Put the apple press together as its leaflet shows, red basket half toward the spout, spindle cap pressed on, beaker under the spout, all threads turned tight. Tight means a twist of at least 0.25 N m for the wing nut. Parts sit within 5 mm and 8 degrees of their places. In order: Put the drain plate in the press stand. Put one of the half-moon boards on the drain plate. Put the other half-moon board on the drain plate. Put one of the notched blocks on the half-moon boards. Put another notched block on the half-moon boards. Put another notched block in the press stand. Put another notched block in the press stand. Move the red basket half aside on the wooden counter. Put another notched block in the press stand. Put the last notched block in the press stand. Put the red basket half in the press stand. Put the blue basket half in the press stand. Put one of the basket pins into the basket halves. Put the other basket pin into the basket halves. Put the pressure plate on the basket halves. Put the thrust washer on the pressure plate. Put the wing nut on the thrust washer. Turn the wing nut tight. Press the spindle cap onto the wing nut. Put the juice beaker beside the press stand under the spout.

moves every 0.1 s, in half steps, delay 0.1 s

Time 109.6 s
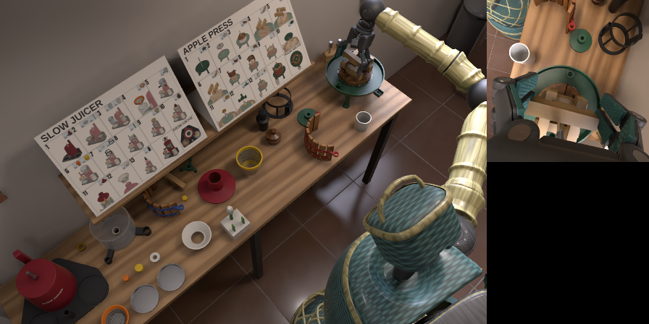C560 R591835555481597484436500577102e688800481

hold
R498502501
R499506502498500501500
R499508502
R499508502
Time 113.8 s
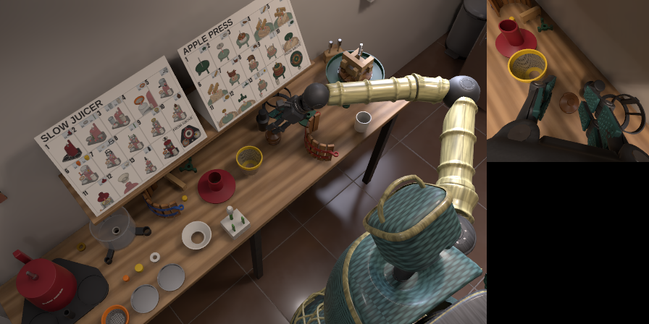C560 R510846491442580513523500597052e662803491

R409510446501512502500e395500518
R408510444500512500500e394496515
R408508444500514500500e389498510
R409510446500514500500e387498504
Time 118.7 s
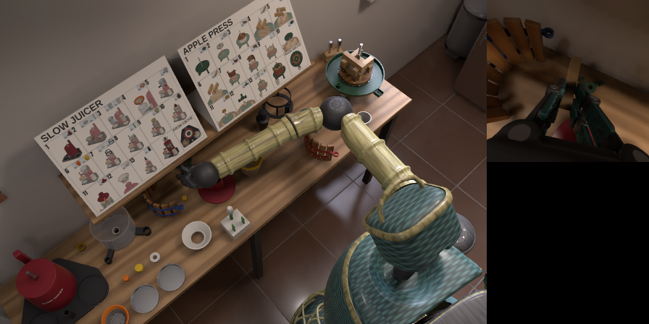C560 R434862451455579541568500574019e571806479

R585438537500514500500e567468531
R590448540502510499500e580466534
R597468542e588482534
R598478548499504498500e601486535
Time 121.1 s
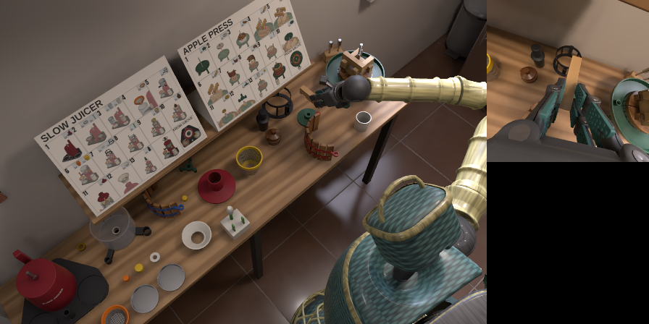C560 R564829513460579546576500566019e706800471

R598482546e576508444
R598482546e564514447
R598480548
R598482546
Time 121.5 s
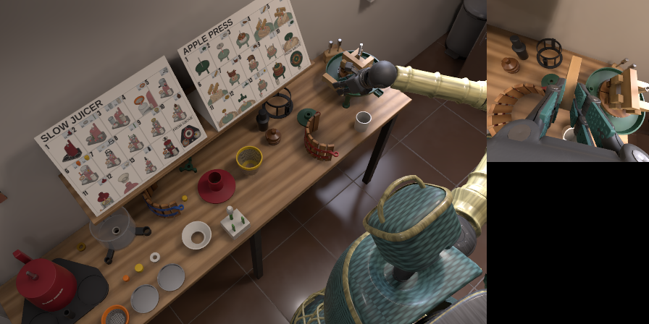C560 R583825522460579546576500565019e722802458

R598480546501502498500
R596482546
R596480546
R596482546
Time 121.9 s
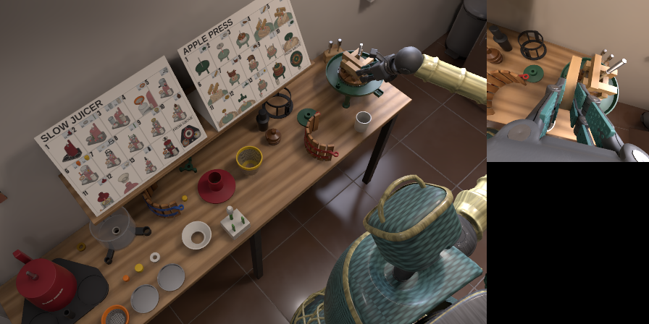C560 R607821534461580547576499565019e732804447

R589486552
R575494562
R539512572
R502528574
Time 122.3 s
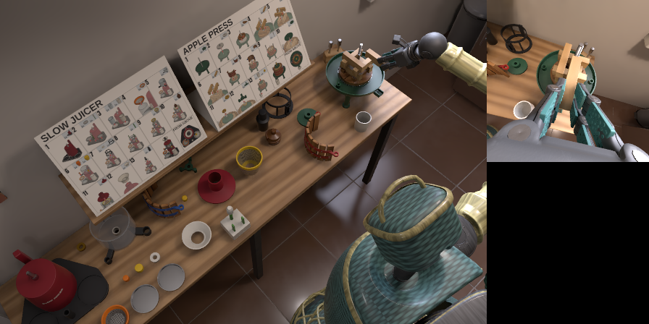C560 R623820545461580546576500565019e735805444

R470536566
R452536551e461498546
R451528534e467506538
R462520521e476502525
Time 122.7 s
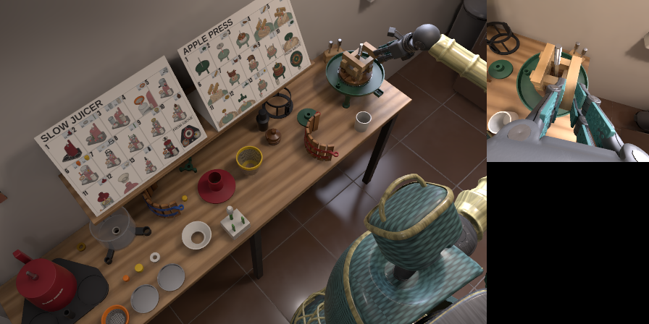C560 R617828559461580546576500565019e727805453

R477508508500500500500
hold
hold
hold
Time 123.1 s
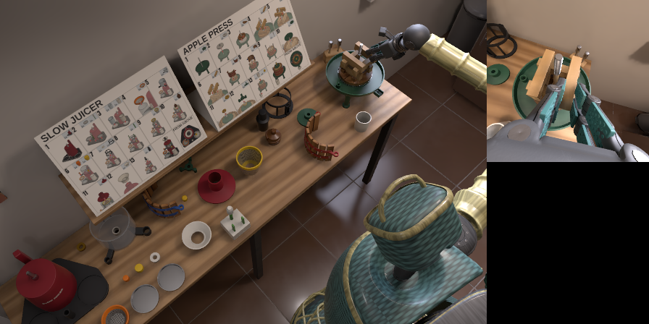C560 R613829561461580546576499565019e725804455

R501502502
R497502503
R493502504
R493504504
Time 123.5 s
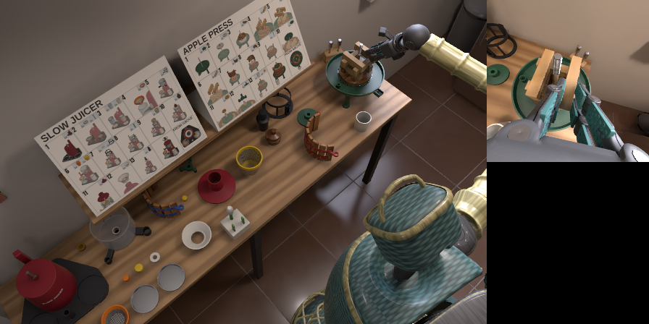C560 R613830562461580546576500565019e725804455

R495506504500498500500
R496506501
R500508500
R500508500
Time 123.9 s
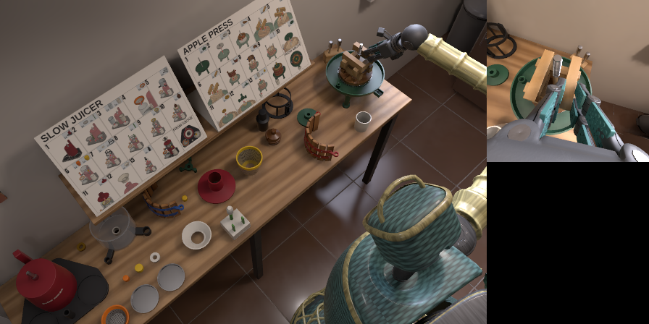C560 R612832562461580545575500566019e724804456

R499508498
R498508499
R499508498
hold
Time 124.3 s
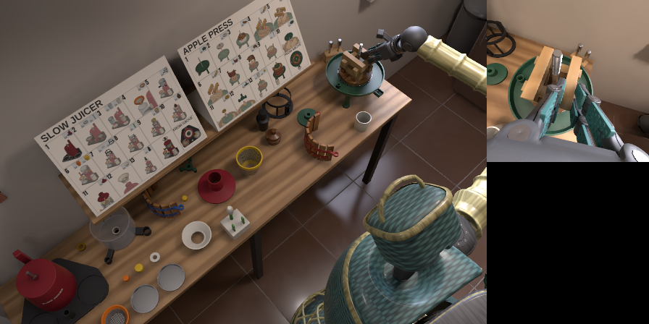C560 R612834562461580546575500566019e724805456

R498498501
R498498499
R498500499
hold
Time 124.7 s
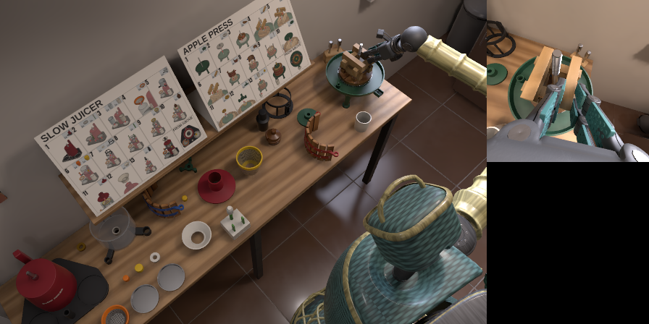C560 R612834562461580546576500566019e724805456

hold
hold
R499500498500500500510
R499500498500500500507
hold
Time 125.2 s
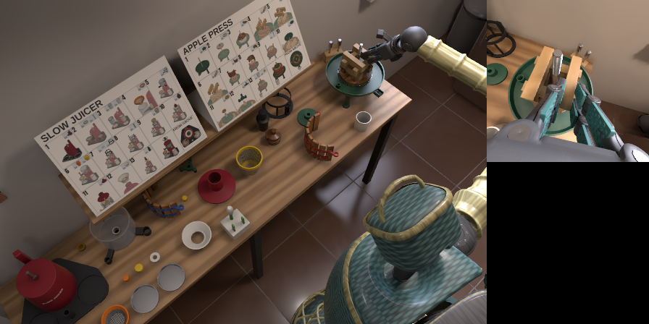C560 R612834562461580546576500566027e724805456

hold
R499496498
R506482490
R513468480
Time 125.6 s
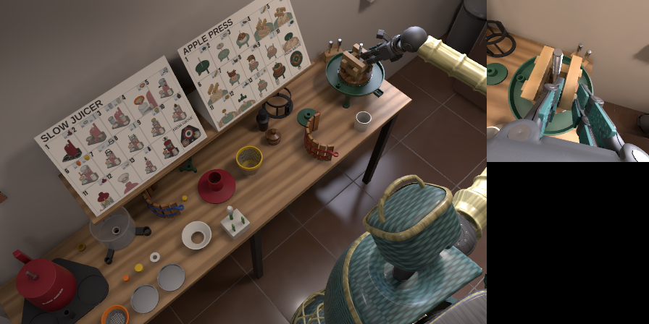C560 R613832562461580546575500566026e725804455

R509462466498502499500
R496466455495506495500
R466484443489512489500
R439504430482518486526
